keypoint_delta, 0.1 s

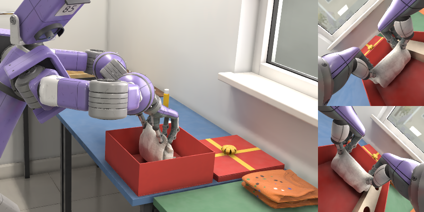R 52 615 1524, 9 99 5, 74 -10 66, 2, tips 14 34 125, 22 50 125, 3 52 127, -12 47 122. L -3 613 1635, 9 99 5, -97 10 -20, 1, tips 15 -36 125, 21 -52 126, 4 -52 127, -13 -47 122. Base. Camera 753, 2 32 95, 100 -6 0

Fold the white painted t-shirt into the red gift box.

R497506499499499501492501495t507547474i495472484m503484490r500500500 L497506499500499499491501497t506452471i496530483m501517490r500500500 B500500500
